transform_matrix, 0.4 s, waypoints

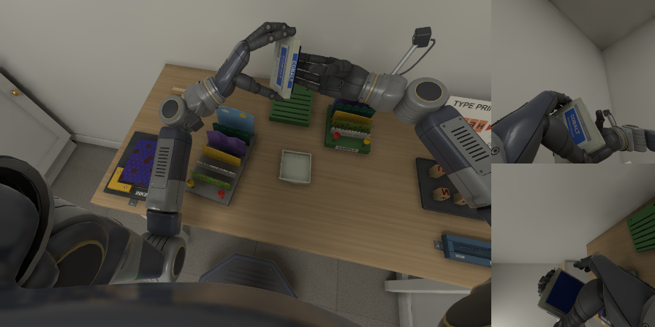R 513 -9 332, -27 92 28, 79 38 -48, 96, tips 15 -17 121, 21 106 124, 4 111 123, -12 111 119, -28 109 99. L 488 20 338, 26 -96 -12, -50 -3 -87, 96, tips 15 14 122, 21 -107 123, 4 -106 125, -12 -105 122, -28 -102 103. Base. Head 12 62. Camera 97 12 657, 46 10 -88, 21 -98 0
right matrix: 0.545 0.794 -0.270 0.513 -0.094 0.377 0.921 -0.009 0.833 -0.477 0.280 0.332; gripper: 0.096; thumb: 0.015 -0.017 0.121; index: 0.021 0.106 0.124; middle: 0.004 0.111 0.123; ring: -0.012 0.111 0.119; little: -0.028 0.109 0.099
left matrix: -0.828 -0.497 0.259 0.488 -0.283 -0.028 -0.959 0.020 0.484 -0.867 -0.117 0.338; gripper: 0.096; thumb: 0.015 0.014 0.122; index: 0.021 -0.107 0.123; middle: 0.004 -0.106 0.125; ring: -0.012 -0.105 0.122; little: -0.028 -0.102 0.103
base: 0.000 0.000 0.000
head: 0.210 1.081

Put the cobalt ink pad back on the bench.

right matrix: 0.551 0.783 -0.288 0.504 -0.075 0.391 0.917 0.015 0.831 -0.484 0.275 0.338; thumb: 0.015 -0.009 0.123; index: 0.021 0.097 0.125; middle: 0.004 0.103 0.125; ring: -0.013 0.104 0.121; little: -0.028 0.099 0.105
left matrix: -0.824 -0.502 0.263 0.488 -0.287 -0.029 -0.957 0.021 0.489 -0.864 -0.121 0.338; gripper: 0.090; thumb: 0.014 0.000 0.125; index: 0.020 -0.101 0.126; middle: 0.004 -0.102 0.125; ring: -0.011 -0.099 0.123
